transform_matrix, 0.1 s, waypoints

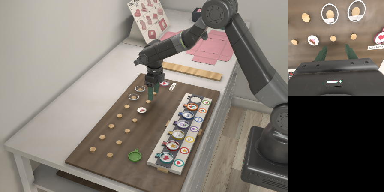R 621 -147 66, -1 0 -100, -2 -100 0, 61. Base. Camera 223 1006 886, 30 -77 -56, -93 -37 2
matrix: 1.000 -0.025 -0.007 0.621 -0.025 -1.000 -0.003 -0.147 -0.007 0.003 -1.000 0.066; gripper: 0.061
base: 0.000 0.000 0.000

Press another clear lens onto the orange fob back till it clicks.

matrix: 1.000 -0.015 -0.001 0.691 -0.015 -1.000 -0.004 -0.143 -0.001 0.004 -1.000 0.058
